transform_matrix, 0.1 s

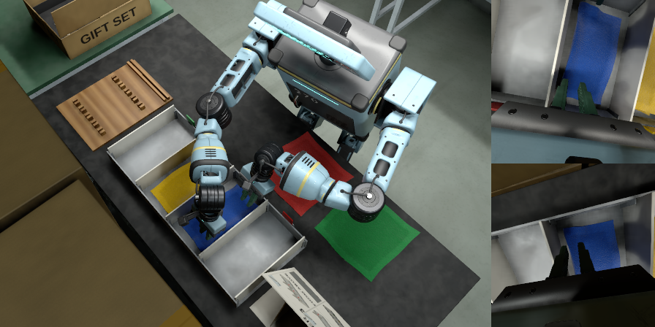R 674 -49 82, 19 -4 -98, -21 -98 0, 20. L 506 -11 88, 40 -9 -91, -21 -98 1, 20. Base. Camera 1037 380 1479, -40 -30 -87, -60 80 0
right matrix: 0.958 -0.215 0.190 0.674 -0.212 -0.977 -0.037 -0.049 0.193 -0.005 -0.981 0.082; gripper: 0.020
left matrix: 0.891 -0.212 0.401 0.506 -0.191 -0.977 -0.093 -0.011 0.411 0.007 -0.911 0.088; gripper: 0.020
base: 0.000 0.000 0.000

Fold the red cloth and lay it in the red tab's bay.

right matrix: 0.956 -0.215 0.198 0.673 -0.211 -0.977 -0.039 -0.050 0.202 -0.004 -0.979 0.090; gripper: 0.023
left matrix: 0.891 -0.213 0.400 0.505 -0.192 -0.977 -0.093 -0.013 0.411 0.006 -0.912 0.095; gripper: 0.023
